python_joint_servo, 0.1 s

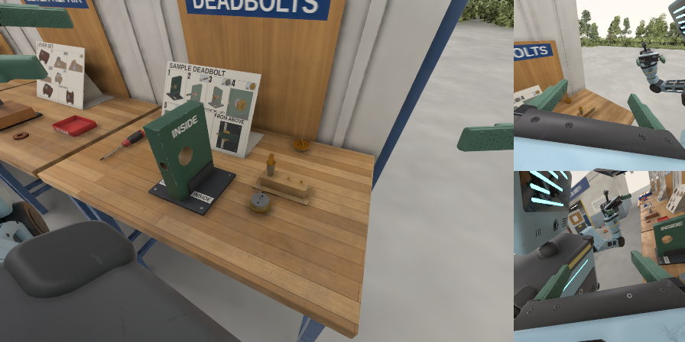R joints 80 17 -15 109 -51 86 -14, 360 -69 404, -50 87 -7, 86 47 -21, 110. L joints 43 55 64 128 -62 89 -10, 288 394 448, 73 -68 -7, -67 -70 -24, 110. Torso joints 434. Base. Camera 171 43 493, 65 39 -65, 52 -86 0
right.servo_j([1.388, 0.301, -0.259, 1.898, -0.894, 1.507, -0.241])
right.gripper.move(0.110)
left.servo_j([0.749, 0.964, 1.116, 2.241, -1.073, 1.554, -0.176])
left.gripper.move(0.110)
torso.move(0.434)
base.move(0.000, 0.000, 0.000)

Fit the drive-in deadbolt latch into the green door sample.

base.move(-0.002, 0.033, -0.011)
